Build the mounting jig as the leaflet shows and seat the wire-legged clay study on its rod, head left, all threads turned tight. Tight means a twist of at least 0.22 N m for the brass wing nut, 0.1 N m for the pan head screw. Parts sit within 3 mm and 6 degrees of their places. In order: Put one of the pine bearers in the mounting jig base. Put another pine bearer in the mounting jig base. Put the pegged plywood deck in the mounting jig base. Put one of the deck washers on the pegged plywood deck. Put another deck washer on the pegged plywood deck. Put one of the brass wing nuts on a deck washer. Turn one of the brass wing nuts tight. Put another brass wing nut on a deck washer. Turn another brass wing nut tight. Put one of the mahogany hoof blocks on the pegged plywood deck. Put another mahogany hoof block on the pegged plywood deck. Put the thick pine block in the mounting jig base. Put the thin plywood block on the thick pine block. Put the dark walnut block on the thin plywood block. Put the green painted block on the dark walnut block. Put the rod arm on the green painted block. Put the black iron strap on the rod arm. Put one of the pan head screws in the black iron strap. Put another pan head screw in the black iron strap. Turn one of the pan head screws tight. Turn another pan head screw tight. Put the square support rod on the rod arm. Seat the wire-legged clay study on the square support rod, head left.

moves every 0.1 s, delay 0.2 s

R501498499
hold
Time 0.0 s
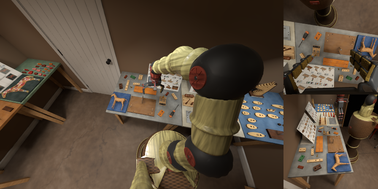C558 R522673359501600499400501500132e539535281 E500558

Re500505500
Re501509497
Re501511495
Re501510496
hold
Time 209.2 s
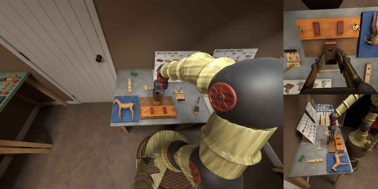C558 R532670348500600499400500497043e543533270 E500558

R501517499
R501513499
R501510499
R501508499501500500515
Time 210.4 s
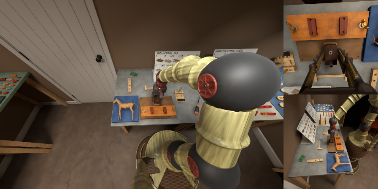C558 R532680348500600499400500497058e542535276 E500558

hold
R501490499
R500479500
R498465504500498500500
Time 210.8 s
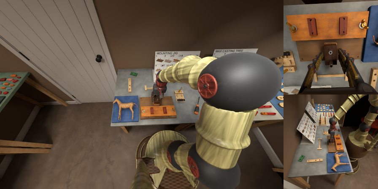C558 R532679348500600499400500497058e542535275 E500558

R494458510500495500500
R486460524500491500500
R478469536500486500500
R473483544500483500500
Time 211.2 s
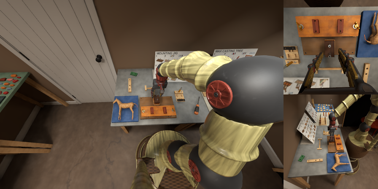C558 R527663356500600500401500488058e542532271 E500558

R471493548500482500500
R471501547500481501500
R471505547501481501497
R472510546501482501500
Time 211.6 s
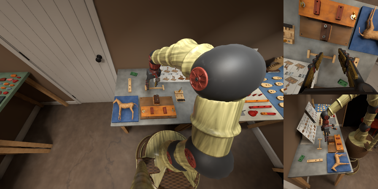C559 R517660372501600499406500465058e537536285 E500558

R472512546501482501500
R472513546501482501500
R472514546501482500500
R472515546502482500500
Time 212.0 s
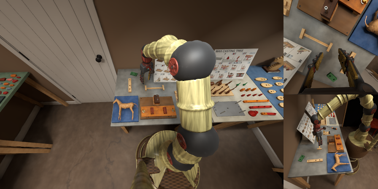C559 R505665391500600498418499442057e531546303 E500558

R472514546502482501500
R472514546502482501500
R472514546501482501500
R472516546501482501500
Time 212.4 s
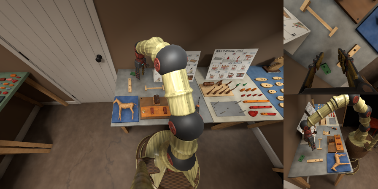C559 R494672411501600499436500423055e523559319 E500558

R473517545502482501500
R475519542502483501500
R478520536502485501500
R485520525501490501500
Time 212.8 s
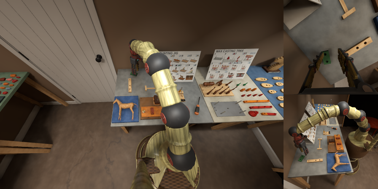C559 R482679429501600499457499410055e516579334 E500558

R492517513501495501500
R498509504502498501500
R500502500
hold
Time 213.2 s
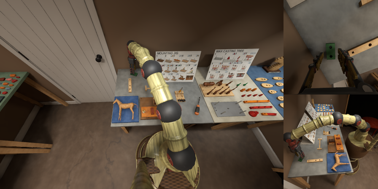C559 R478687436500600499466499406055e513591339 E500558

R501499499500500500500
hold
hold
R501503498
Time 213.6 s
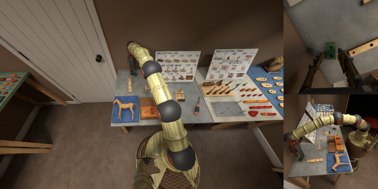C559 R478687437500600500466500406055e513592340 E500558

R501507497
R501513497
R501515498
R501515498
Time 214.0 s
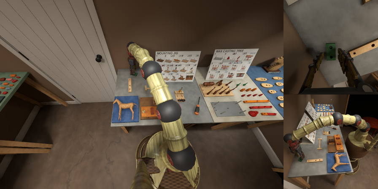C559 R478691437500600500466500406055e513593340 E500558

R501510499
R501504498
hold
hold
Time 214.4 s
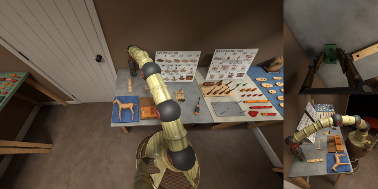C559 R478696436500600500466499406055e513595341 E500558

R501497499500500500475
hold
hold
hold
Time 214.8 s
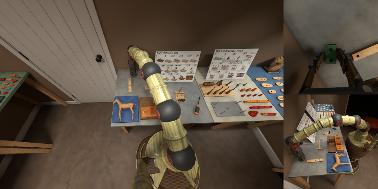C559 R478695437500600499466500406055e512595341 E500558

hold
hold
hold
hold
